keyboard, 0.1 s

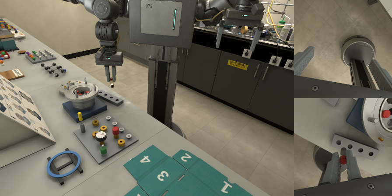R -152 378 754, 0 100 0, -100 0 4, 14. L 331 193 681, 0 100 0, -97 0 26, 110. Base. Camera 517, 1 53 85, 100 -3 0

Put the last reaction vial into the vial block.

R> a19 r12 s4 x3
